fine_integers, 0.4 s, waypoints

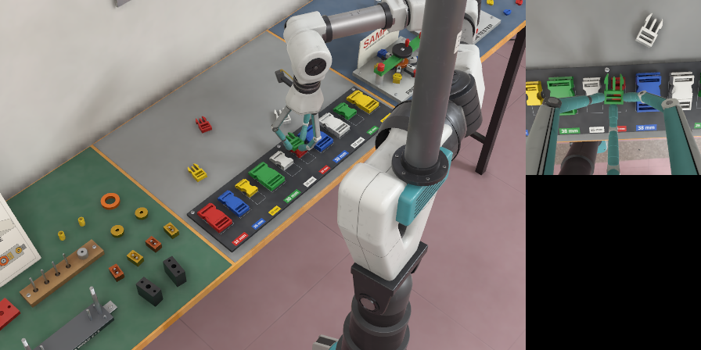R 387 -246 51, 8 -1 -100, -63 -77 -4, 22, tips 0 -23 199, 20 13 200, -5 3 200. Camera -310 765 1362, 41 -51 -76, -79 -61 -1
38670,-24569,5077,-29401,10554,-1167,2230,0,-2274,19924,1985,1286,19997,-546,306,19984

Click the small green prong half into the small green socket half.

31567,-39383,5134,-29654,9894,-1085,751,0,-1375,19677,1037,28,19572,-519,293,19976
